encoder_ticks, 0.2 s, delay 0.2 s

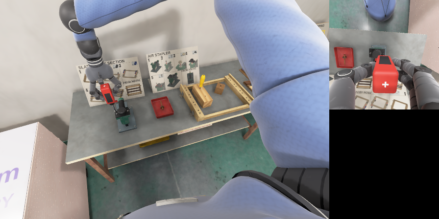R joints 108 11 -110 100 -69 14 88, 716 98 324, 0 3 -100, -1 100 3, 35, tips 0 -29 176, 15 28 178, -15 29 178. Torso joints 843. Base. Head -17 51. Camera 129 -25 853, 60 -18 -78, -29 -96 0
3277,2173,795,3189,1261,2210,3051,35,0,-29,176,15,28,178,-15,29,178,843,0,0,2048,1858,2627

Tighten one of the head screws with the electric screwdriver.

3273,2173,792,3189,1263,2207,3052,21,0,-4,167,15,6,171,-15,7,171,843,0,0,2048,1858,2626
